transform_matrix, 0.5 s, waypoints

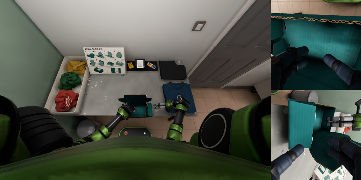R 347 -189 135, 3 86 -51, -24 50 83, 40, tips 0 -30 146, 12 28 146, -12 28 146. L 330 29 75, 18 -39 -90, 9 92 -38, 26, tips 0 22 145, 12 -21 147, -12 -21 147. Base. Head 0 65. Camera 93 0 1021, 43 0 -91, 0 -100 0
right matrix: -0.971 -0.238 0.030 0.347 -0.096 0.500 0.861 -0.189 -0.220 0.832 -0.508 0.135; gripper: 0.040; thumb: 0.000 -0.030 0.146; index: 0.012 0.028 0.146; middle: -0.012 0.028 0.146
left matrix: -0.979 0.091 0.180 0.330 0.014 0.920 -0.391 0.029 -0.202 -0.381 -0.902 0.075; gripper: 0.026; thumb: 0.000 0.022 0.145; index: 0.012 -0.021 0.147; middle: -0.012 -0.021 0.147
base: 0.000 0.000 0.000
head: 0.002 1.131

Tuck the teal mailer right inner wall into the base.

right matrix: -0.979 -0.181 0.096 0.311 -0.004 0.489 0.873 -0.189 -0.205 0.854 -0.479 0.052; thumb: 0.000 -0.029 0.145
left matrix: -0.980 0.057 0.189 0.332 -0.044 0.869 -0.493 0.020 -0.193 -0.492 -0.849 0.022
head: 0.001 1.128
